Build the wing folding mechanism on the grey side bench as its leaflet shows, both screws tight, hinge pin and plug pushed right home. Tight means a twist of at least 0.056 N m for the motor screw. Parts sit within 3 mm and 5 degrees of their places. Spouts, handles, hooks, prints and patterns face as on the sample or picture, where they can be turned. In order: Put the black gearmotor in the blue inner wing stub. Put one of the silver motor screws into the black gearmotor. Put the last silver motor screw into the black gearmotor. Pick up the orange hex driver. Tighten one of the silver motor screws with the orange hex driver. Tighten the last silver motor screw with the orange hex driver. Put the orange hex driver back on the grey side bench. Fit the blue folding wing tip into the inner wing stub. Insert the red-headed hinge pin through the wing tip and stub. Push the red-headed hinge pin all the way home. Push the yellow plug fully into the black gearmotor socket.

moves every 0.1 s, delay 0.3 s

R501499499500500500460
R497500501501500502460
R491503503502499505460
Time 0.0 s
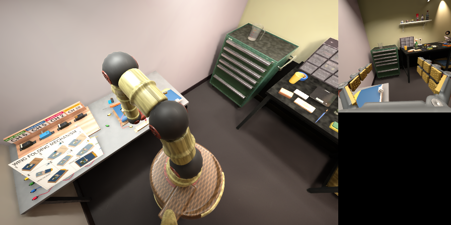C558 R504685388584507553553508416132e460577336

R481507507505498509500
R470511510507497514460
R460515514508497519460
R453518517509497523460
R450520518510498526460
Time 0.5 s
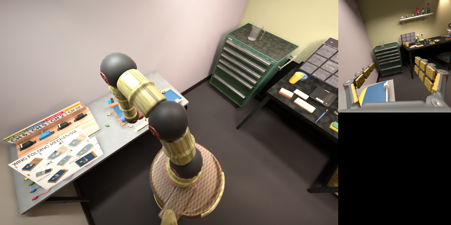C558 R496689391581514556553521418112e458577334

R448520519510498527460
R448520520509499527460
R448520520508500527460
R448520519507502528467
R449520519506503528500
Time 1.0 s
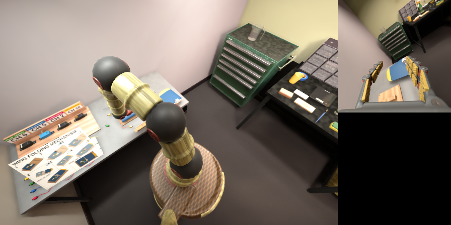C558 R468700401568538563537557427066e454578330

R453518518505503525500
R459516515504502522500
R469512511502502518500
R480507507501501513500
R490503504501500507500
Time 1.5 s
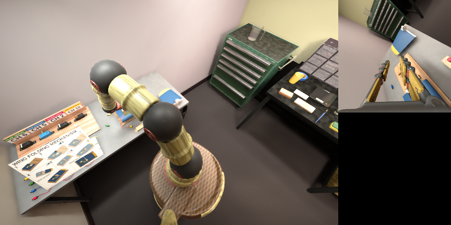C558 R441711411549558565501575433033e451581331

R498501501
hold
hold
hold
hold
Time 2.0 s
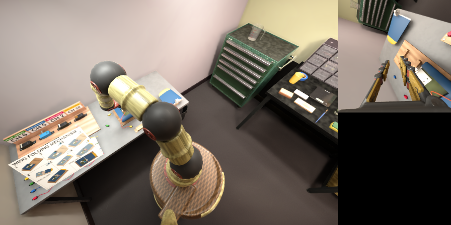C558 R435714413542562566491575434033e451582331

hold
R502498500
R503497499
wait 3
R495501503500501504500
R487505506500502508500
R476510510501504513500
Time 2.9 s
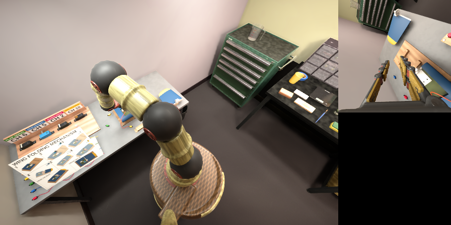C558 R435713413542562566491575434033e451582331

R466515513501505517500
R457519517500507522500
R451522519499508525500
R448523520499508527500
R448523520498509527500
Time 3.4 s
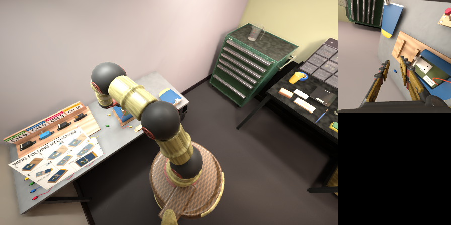C558 R423719418532570564470571436033e448587335

R448522520496510527500
R448522520495510526500
R447522520494510526500
R448522519493510525500
R454519517493509523500
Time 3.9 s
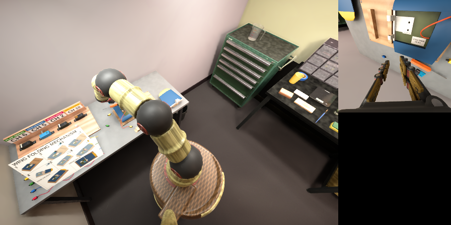C558 R394733430507582556430544444033e444602343

R462515514494508519500
R473510510495506514500
R483505506497503510500
R492501502
R498498499500500502500
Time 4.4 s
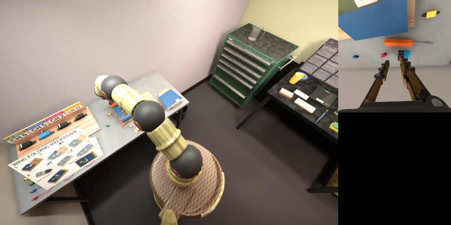C558 R370744439484587547411507456033e440617350

hold
hold
R501499499
hold
hold
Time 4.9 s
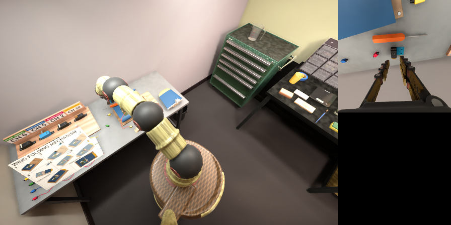C558 R366745440479587545410500457033e440619351

hold
hold
hold
R501498498
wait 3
R501499500
R501500502
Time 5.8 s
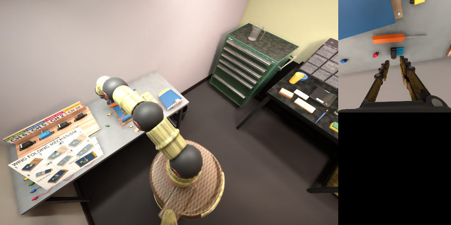C558 R366746440479587545410500457033e440619351

R501504503
R501507504
R501511504
R500513504501501501500
R500514502
R500512501500500500500
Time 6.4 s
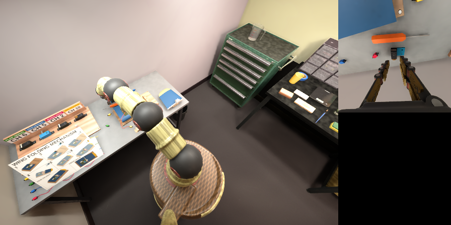C558 R366749442479587545410500457033e440623353

R500508500
R501505499
R502501499
hold
R502501499500500500477
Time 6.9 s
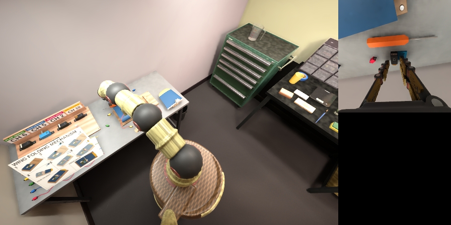C558 R365756443479587545409500458033e439630353

hold
hold
hold
hold
hold
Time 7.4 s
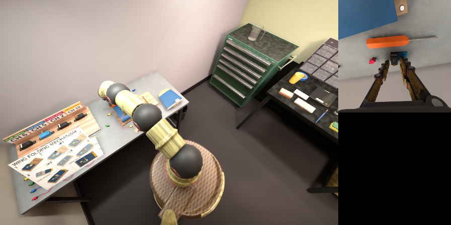C558 R365756444479586545409500458030e439630354

hold
hold
hold
hold
hold
